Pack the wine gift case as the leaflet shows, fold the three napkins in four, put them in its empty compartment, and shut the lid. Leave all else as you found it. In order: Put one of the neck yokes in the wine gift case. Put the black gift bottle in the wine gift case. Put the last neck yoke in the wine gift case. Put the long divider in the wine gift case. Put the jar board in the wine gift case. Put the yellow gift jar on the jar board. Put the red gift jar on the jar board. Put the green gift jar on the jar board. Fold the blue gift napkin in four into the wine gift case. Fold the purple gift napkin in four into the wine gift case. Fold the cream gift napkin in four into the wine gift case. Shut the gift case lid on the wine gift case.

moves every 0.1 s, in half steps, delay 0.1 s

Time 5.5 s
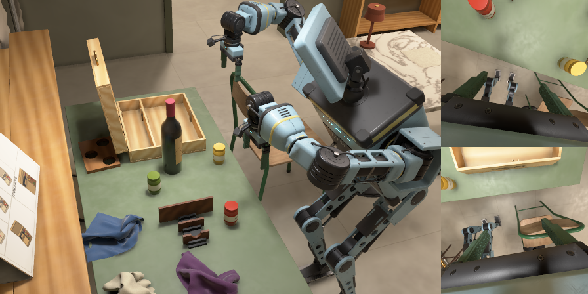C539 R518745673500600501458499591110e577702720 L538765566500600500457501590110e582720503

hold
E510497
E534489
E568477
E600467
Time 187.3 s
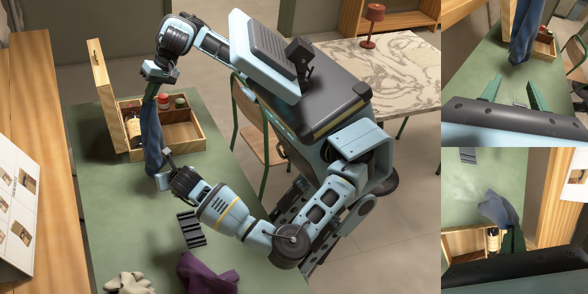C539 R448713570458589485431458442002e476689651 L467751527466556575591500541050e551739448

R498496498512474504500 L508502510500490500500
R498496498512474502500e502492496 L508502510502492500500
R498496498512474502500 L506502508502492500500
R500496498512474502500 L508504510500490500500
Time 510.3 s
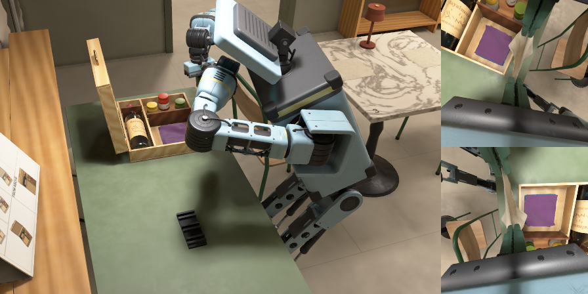C539 R492752649506599487410500456002e520709727 L503752625483593534590500544004e494710533

R515538552500522500500 L497540540500522500500
R508552534502516500500 L492554524500516500500
R502558514502508500500 L494560508500508500500
R498550504 L496552500
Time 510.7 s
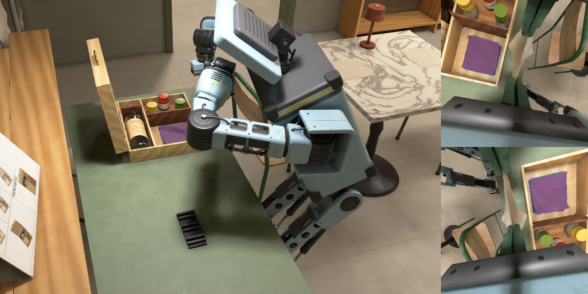C539 R495761658504599487405500469002e530716732 L503761633489593536595500530004e494717537

R496534500 L496536496
R496518500 L498520496
hold
hold
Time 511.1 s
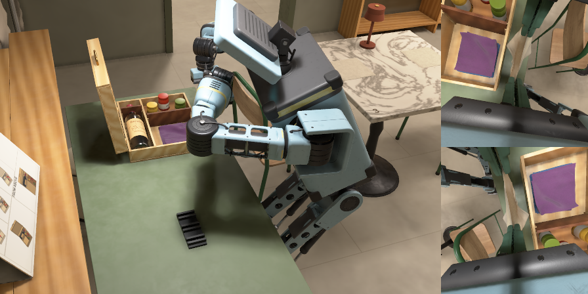C539 R494767658505599487405500470002e530717732 L503767633489592537596500529004e493720537

hold
hold
hold
R492506498 L492508494
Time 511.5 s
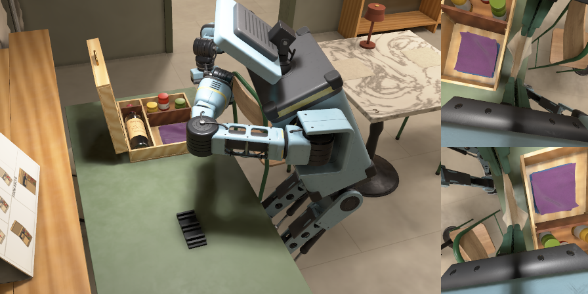C539 R494767658504599487405500470002e530717732 L503767633489592537596500529004e493720537

R482516494 L482518490
R472524490 L472526488
R464528489 L464530485e500510484
R460528487500502500500 L460528483
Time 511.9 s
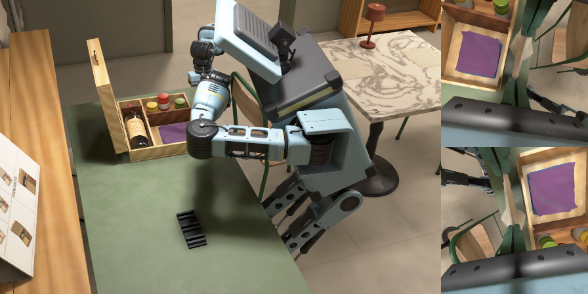C539 R490771657505599487405500470002e525716730 L498771631489592537596500529004e493723534

R458524487 L458526485500500498500
R456520487502500498500 L456524483500500496500
R454518487502500496500e454488477 L454520483500498496500
R456520487502500496500 L456520483500498496500
